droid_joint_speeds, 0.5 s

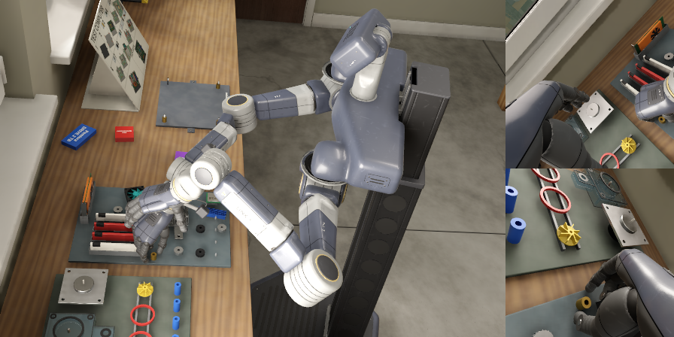R joints -29 78 -79 43 65 -52 16, 471 315 25, 0 0 -100, 52 86 0, 16, tips 15 25 124, 15 69 125, 6 43 74, -9 40 66, -21 39 60. L joints 89 95 -59 102 92 -83 16, 431 398 247, 0 0 -100, -100 0 0, 96, tips 15 12 123, 21 -106 124, 4 -106 125, -13 -107 122, -28 -104 102. Torso joints 459. Base. Camera 137 1336 1293, 8 -75 -66, -97 -20 11

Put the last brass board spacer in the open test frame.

[0.00, 0.00, 0.00, 0.00, 0.00, 0.00, 0.00, 0.96, 0.000, 0.014, 0.001, 0.001, -0.016, 0.000, 0.000, 0.000, 0.000, 0.000, 0.000, 0.000, 0.000, 0.000, 0.000, 0.00, 0.00, 0.00, 0.00, 0.00, 0.00, 0.00, 0.00, 0.000, 0.000, 0.000, 0.000, 0.000, 0.000, 0.000, 0.000, 0.000, 0.000, 0.000, 0.000, 0.000, 0.000, 0.000, 0.000, 0.000, 0.000, 0.000]
